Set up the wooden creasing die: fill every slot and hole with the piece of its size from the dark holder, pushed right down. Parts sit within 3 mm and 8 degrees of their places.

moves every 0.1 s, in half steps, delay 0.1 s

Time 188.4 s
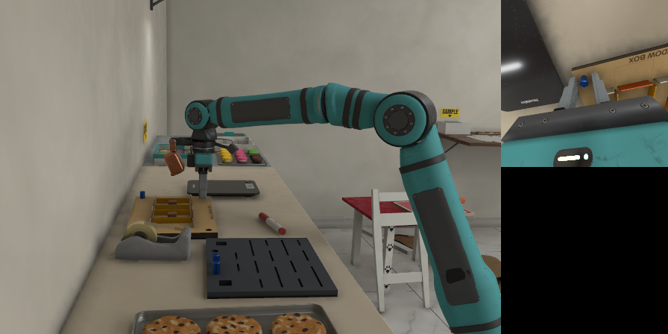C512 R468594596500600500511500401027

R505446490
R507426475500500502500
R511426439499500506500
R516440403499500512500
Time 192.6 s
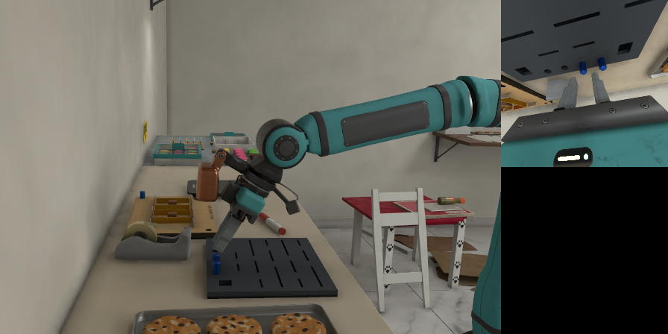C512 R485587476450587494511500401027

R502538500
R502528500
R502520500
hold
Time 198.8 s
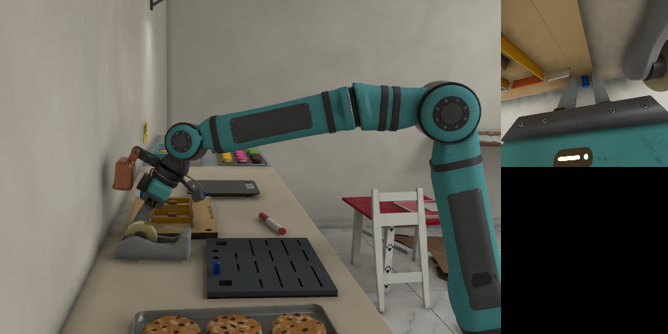C512 R436594521449586495511500401027

R504462496
R506436497
R518418484500500496500
R534408464501500490500
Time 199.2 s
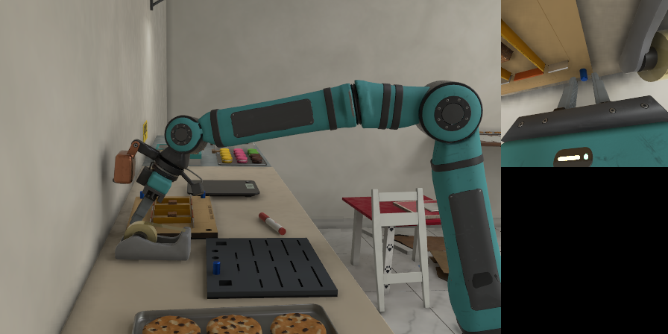C512 R436588520450586495511500401027

R557420440502500482500
R575442420502500478500
R589468407503500474500
R593486402503500474500
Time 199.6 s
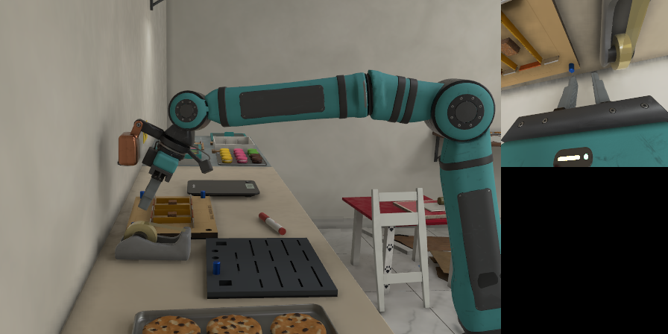C512 R444577511457590495511500401027

R598492398503500472500
R600498398503500472500
R600498398503500472500
R600498398503500472500
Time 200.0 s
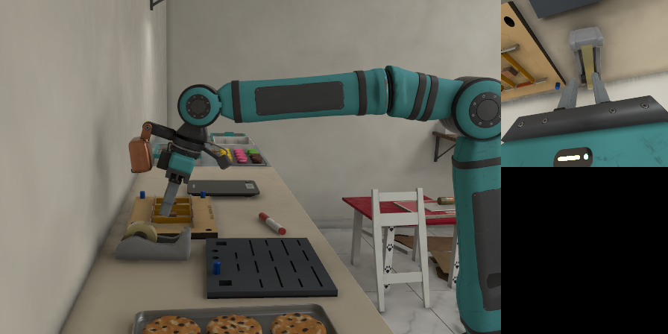C512 R459576496471596497511500401027

R597498398503500472500
R597500398503500472500
R595506400501500472500
R593516403501500472500
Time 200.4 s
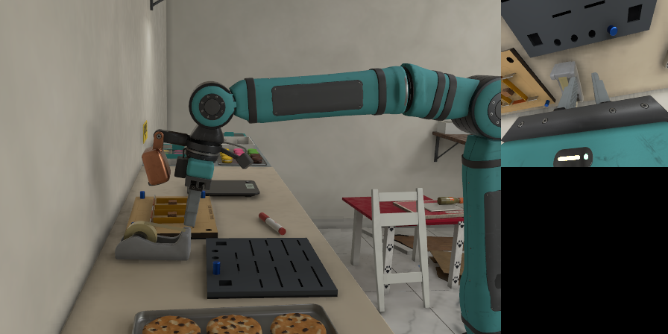C512 R473577480485599499511501401027

R579532418501500474500
R559548438502500480500
R536554462501500486500
R520548480
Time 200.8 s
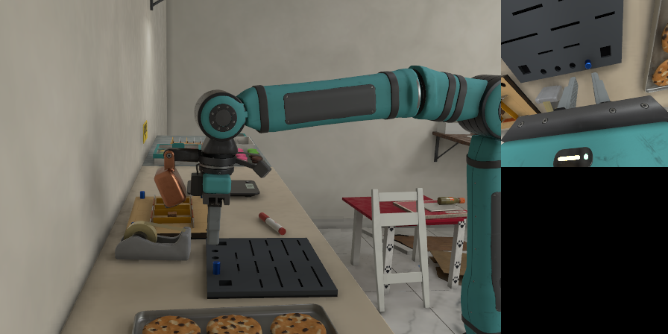C512 R485582468497600500511501401027

R509534493
hold
hold
R502500500
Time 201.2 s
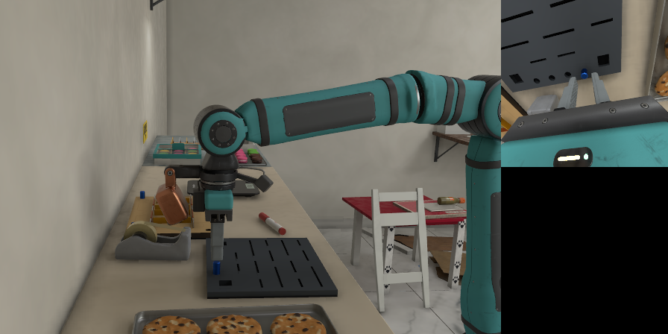C512 R486587467500600501511501401027

hold
hold
R502512500
R502526500
R502536500
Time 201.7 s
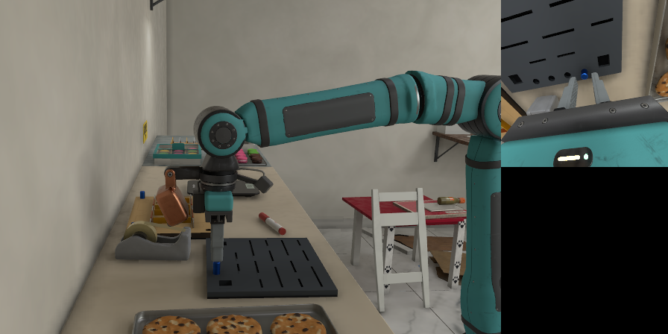C512 R486588467500600500511500401027

R502536500
R504528500
R502518500
R502508500
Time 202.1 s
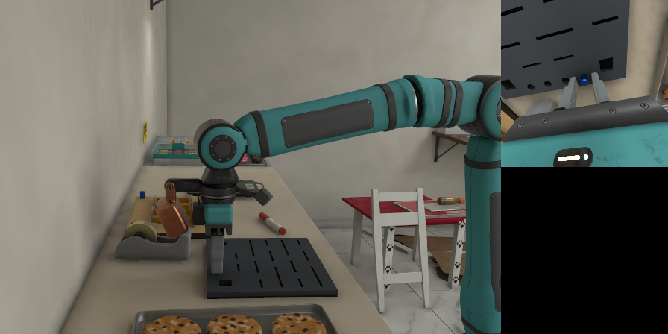C512 R486594467500600500511500401027

hold
R502500500
R502498500500500500473
hold
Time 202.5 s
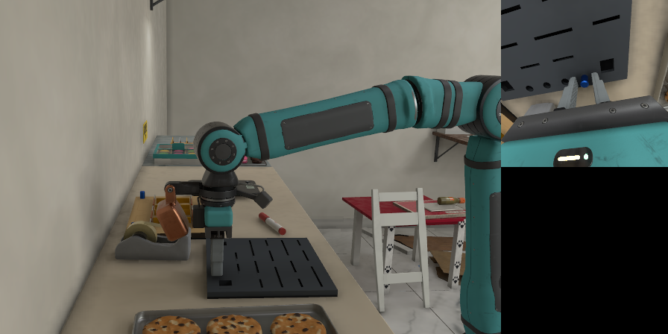C512 R486595467500600500511500401027

hold
hold
R502492500
R502482500
R502462502
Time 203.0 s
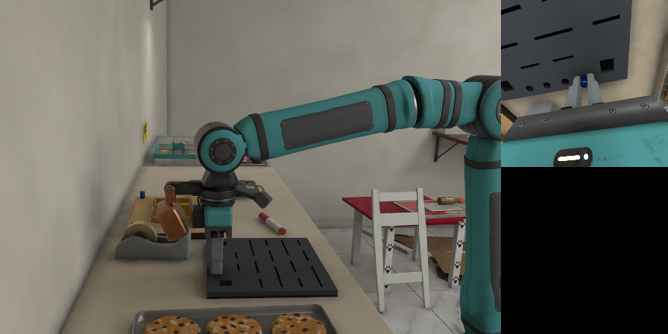C512 R486595467500600500511500401012

R502438504
R499424528
R495426562
R489442599
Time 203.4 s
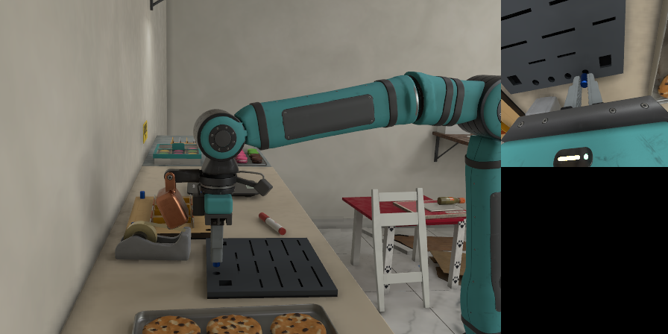C512 R486588468500600500511500401012

R485464625
R483482639
R483492643
R483496645
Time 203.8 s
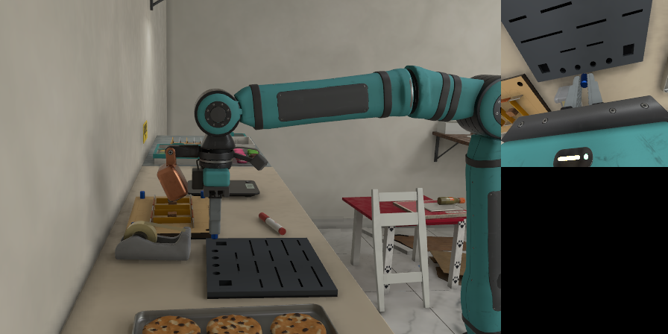C512 R484581484500600500511500401012

R483496645
R483498643
R483502639
R485510623
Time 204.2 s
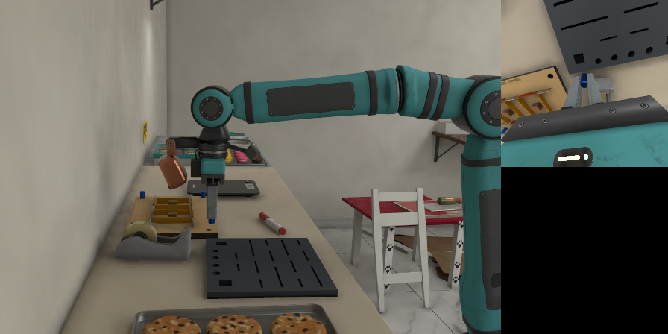C512 R481580507500600500511500401012

R489522601
R492528572
R498530540
R500524518
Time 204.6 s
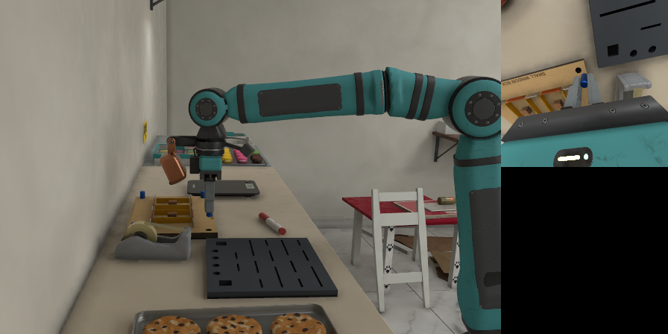C512 R478583524500600500511500401012

hold
hold
hold
hold
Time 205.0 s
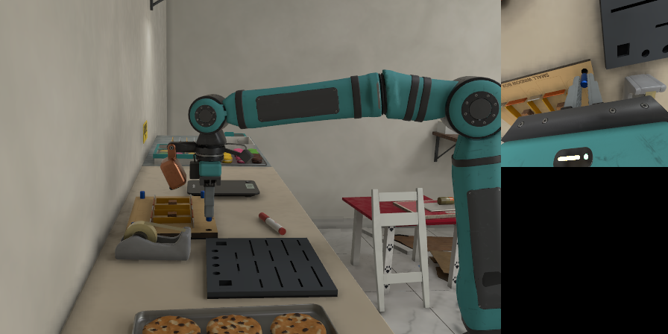C512 R478586526500600500511500401012

R502508498
R502518498
R502528498
R502530498
R502530498
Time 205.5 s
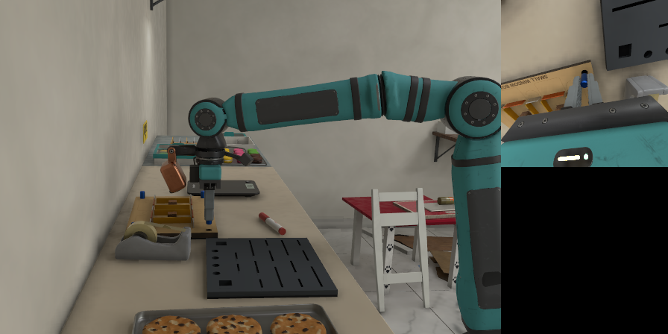C512 R478589526500600500511500401012

R502530498
R502528500
R502528500
R502532500
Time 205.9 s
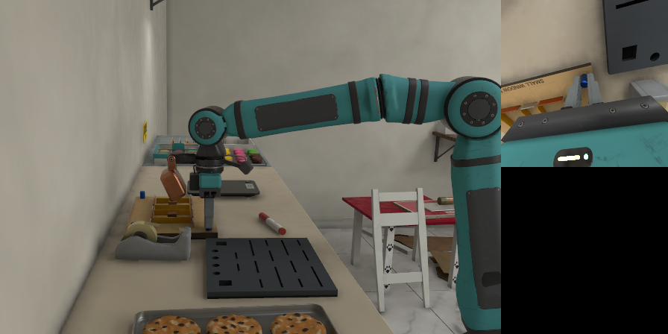C512 R478593526500600500511500401012

R502534500
hold
R502522500
R502508500
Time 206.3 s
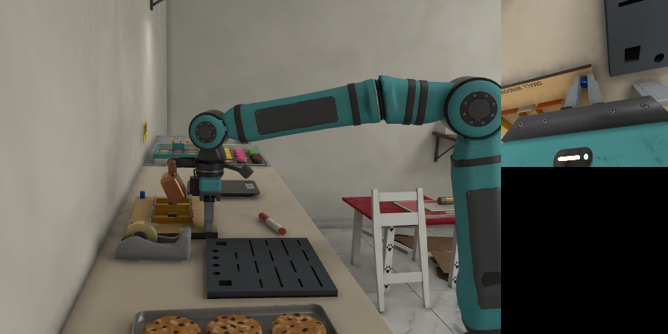C512 R478595526499600500511500401012

R502498500
R502494498
hold
hold
hold
